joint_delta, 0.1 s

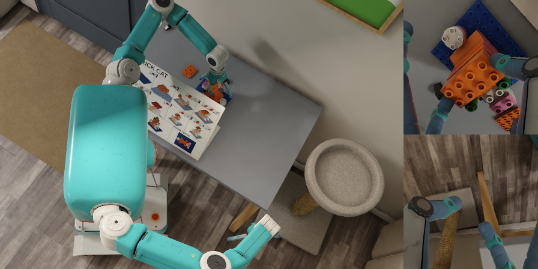R joints 91 47 -105 77 105 -62 -50, 547 -253 87, 0 -1 -100, -5 100 -1, 29, tips 0 -21 123, 96 0 109, 0 21 123, -96 0 108. L joints 58 85 -68 113 -93 64 -87, 427 387 116, 12 -10 -99, -61 -79 1, 57, tips 0 34 122, 76 0 121, 0 -36 122, -85 0 118. Torso joints 391. Base. Camera 155 -514 1732, 11 38 -92, 99 -3 11

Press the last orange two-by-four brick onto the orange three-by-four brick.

R500499500499500500500501t500500500m500500500r500500500 L497497498498496497501486t500469485i500500500m500544476r499500499 B500500500
